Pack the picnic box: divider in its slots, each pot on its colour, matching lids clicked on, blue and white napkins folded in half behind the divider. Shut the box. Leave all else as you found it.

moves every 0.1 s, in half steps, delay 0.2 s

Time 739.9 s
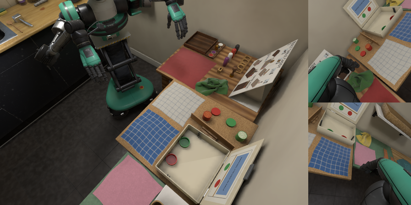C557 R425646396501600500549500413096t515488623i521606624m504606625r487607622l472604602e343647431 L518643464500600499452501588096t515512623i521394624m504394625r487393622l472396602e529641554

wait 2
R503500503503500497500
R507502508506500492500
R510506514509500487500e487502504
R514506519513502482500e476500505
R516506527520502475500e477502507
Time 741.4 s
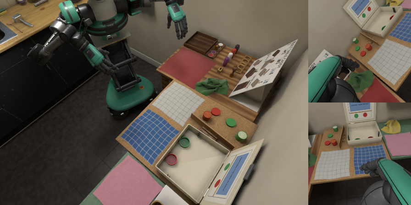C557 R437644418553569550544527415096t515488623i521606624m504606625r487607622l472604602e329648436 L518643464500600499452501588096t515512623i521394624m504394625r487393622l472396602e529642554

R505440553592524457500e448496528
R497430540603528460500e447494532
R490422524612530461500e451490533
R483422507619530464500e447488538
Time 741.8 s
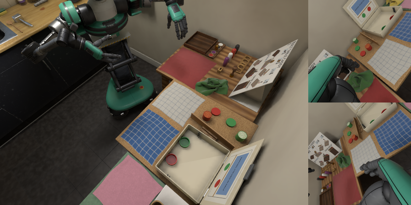C557 R439629429576510564545563437096t515488623i521606624m504606625r487607622l472604602e319647442 L518643464500600499452501588096t515512623i521394624m504394625r487393622l472396602e529642554

R477428486624532466500e449488540
R471434465628532469500e450482542
R464452448635532471500
R458470433638532473500
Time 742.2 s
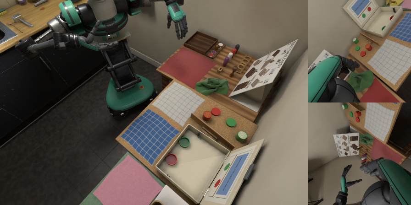C557 R435612425582448525555583493096t515488623i521606624m504606625r487607622l472604602e309644449 L518643464500600499452501588096t515512623i521394624m504394625r487393622l472396602e529641554

R451492423640534472500
R445516418640536472500
R441542419637538471500
R438564429633540472500
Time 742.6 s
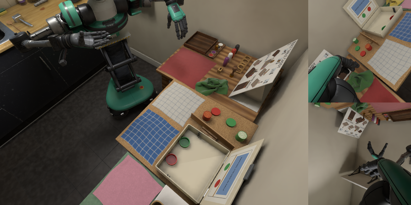C557 R424610407567446448575547548096t515488623i521606624m504606625r487607622l472604602e300639459 L518643464500600499452501588096t515512623i521394624m504394625r487393622l472396602e529641554

R435584440629542471500
R431596457625546472500
R430602474619548472500
R429610493611550474500e486460539
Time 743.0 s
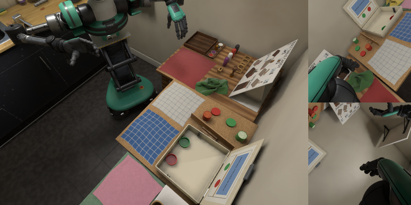C557 R409628393538507408592484537096t515488623i521606624m504606625r487607622l472604602e295632468 L518643464500600499452501588096t515512623i521394624m504394625r487393622l472396602e529641554

R431606512603554476500
R433604526596554480500
R436596537587554483500
R441586546580552487500e498466528
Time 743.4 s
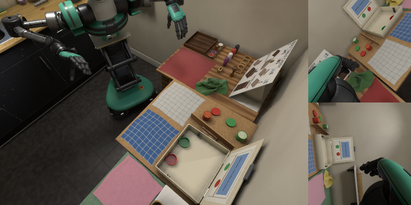C557 R392656396512573433587460471096t515488623i521606624m504606625r487607622l472604602e292625475 L518643464500600499452501588096t515512623i521394624m504394625r487393622l472396602e529641554

R446574551570550490500e499466525
R453562553560546493500
R459552552553542495500
R464542548545536497500
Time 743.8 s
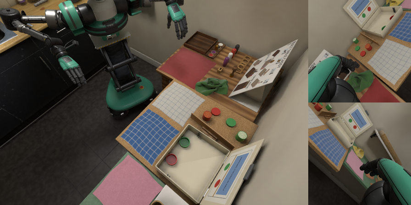C557 R382670406503595468569476432096t515488623i521606624m504606625r487607622l472604602e292618481 L518643464500600499452501588096t515512623i521394624m504394625r487393622l472396602e529641554

R470532542535530498500
R478524533527524500500
R486516523519518501500
R491508513513510501500
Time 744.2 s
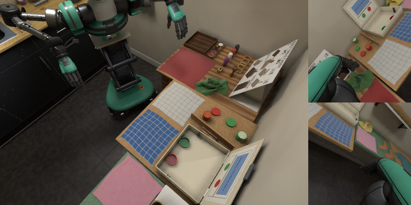C557 R376678416500600495552495415096t515488623i521606624m504606625r487607622l472604602e292615484 L518643464500600499452501588096t515512623i521394624m504394625r487393622l472396602e529641554

R495502506
hold
hold
hold
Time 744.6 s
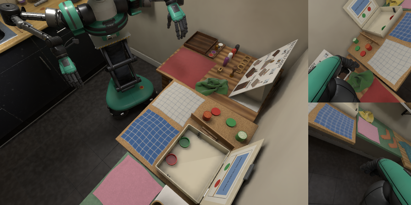C557 R375679418500600500548500412096t515488623i521606624m504606625r487607622l472604602e292615484 L518643464500600499452501588096t515512623i521394624m504394625r487393622l472396602e529641554

R500500500 B504495502
B511485507
B519474512
B526464516
B532456520
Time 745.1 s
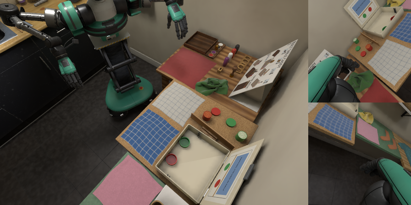C557 R375679413500600499550500413096t515488623i521606624m504606625r487607622l472604602e290615476 L517643461500600499450501587096t515512623i521394624m504394625r487393622l472396602e526641550

B537451523
B539449524
B538448524
B536451523
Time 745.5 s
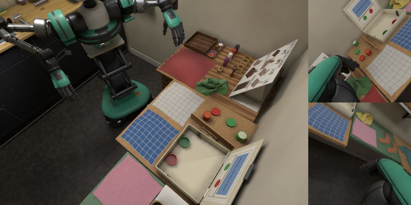C557 R372679388500600500555500416096t515488623i521606624m504606625r487607622l472604602e284615447 L511643445500600499445501583096t515512623i521394624m504394625r487393622l472396602e515641535

L499498502 B532457520
B526465516
B518475512
B510486506
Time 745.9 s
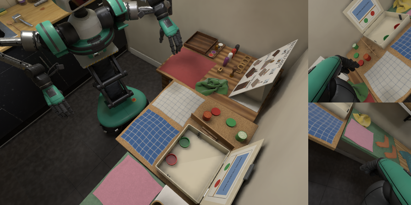C557 R372680365500600501560500420096t515488623i521606624m504606625r487607622l472604602e281615420 L507643430500600500440501580096t515512623i521394624m504394625r487393622l472396602e506641522

B505495502
B505499502
B509499504
B514497505
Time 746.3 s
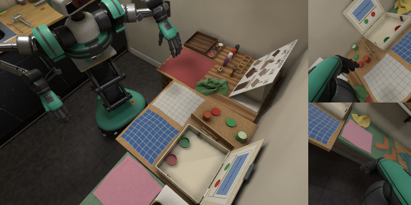C557 R373679362500600500561500421096t515488623i521606624m504606625r487607622l472604602e281615414 L507643429500600499439501579096t515512623i521394624m504394625r487393622l472396602e505641519

B520496507
B525496509
B529496510
B532495511
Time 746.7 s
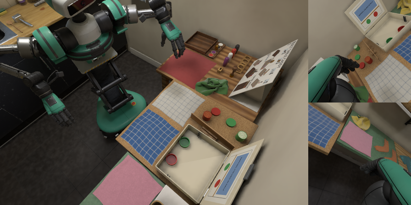C557 R378679354500600500562500422096t515488623i521606624m504606625r487607622l472604602e286615405 L512643424500600499438501578096t515512623i521394624m504394625r487393622l472396602e508641514

B536494513
B539493515
B542493515
B544493516
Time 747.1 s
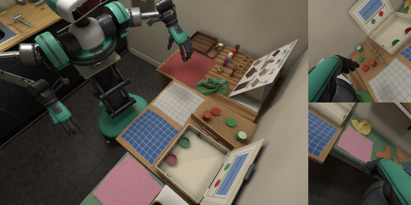C557 R392679339500600500565500424096t515488623i521606624m504606625r487607622l472604602e296615389 L522643415500600499434501575096t515512623i521394624m504394625r487393622l472396602e514641506

B546493517
B547492517
B547492517
B546492517
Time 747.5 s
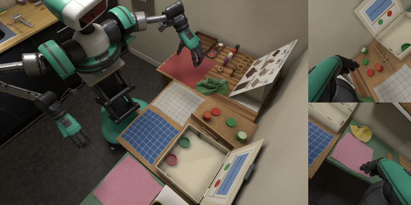C557 R407679325500600500569500427096t515488623i521606624m504606625r487607622l472604602e310615368 L533643406500600499431501573096t515512623i521394624m504394625r487393622l472396602e522641495

B546492517
B545493516
B543493515
B539493514
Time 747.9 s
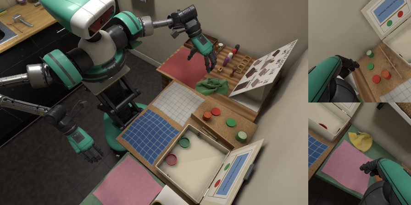C557 R423679309500600500572500431096t515488623i521606624m504606625r487607622l472604602e324615348 L546643396500600499428501569096t515512623i521394624m504394625r487393622l472396602e530641485

B537494513
B533495512
B530495511
B525495510
